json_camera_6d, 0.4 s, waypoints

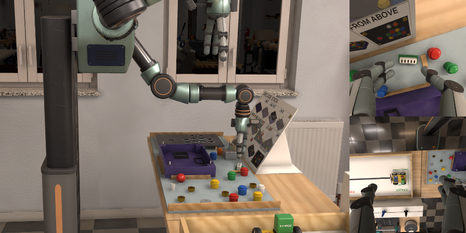R 107 -164 1195, -3 97 23, -13 -23 96, 126, tips 0 -75 146, 12 74 147, -12 74 147. L 262 142 1879, -3 97 23, -24 22 -95, 55, tips 0 37 146, 12 -35 147, -12 -35 147. Base. Camera 649, 2 -97 -23
{"right": {"position": [0.107, -0.164, 1.195], "rotation": [-0.991, 0.004, -0.130, -0.128, -0.234, 0.964], "gripper": 0.126, "thumb": [0.000, -0.075, 0.146], "index": [0.012, 0.074, 0.147], "middle": [-0.012, 0.074, 0.147]}, "left": {"position": [0.262, 0.142, 1.879], "rotation": [0.972, 0.080, -0.223, -0.235, 0.218, -0.947], "gripper": 0.055, "thumb": [0.000, 0.037, 0.146], "index": [0.012, -0.035, 0.147], "middle": [-0.012, -0.035, 0.147]}, "base": [0.000, 0.000, 0.000]}

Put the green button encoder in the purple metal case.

{"right": {"position": [0.107, -0.164, 1.194], "rotation": [-0.991, 0.004, -0.130, -0.128, -0.234, 0.964], "gripper": 0.126, "thumb": [0.000, -0.075, 0.146], "index": [0.012, 0.074, 0.147], "middle": [-0.012, 0.074, 0.147]}, "left": {"position": [0.262, 0.184, 1.890], "rotation": [0.972, 0.077, -0.224, -0.236, 0.222, -0.946], "gripper": 0.055, "thumb": [0.000, 0.037, 0.146], "index": [0.012, -0.036, 0.147], "middle": [-0.012, -0.036, 0.147]}, "base": [0.000, 0.000, 0.000]}
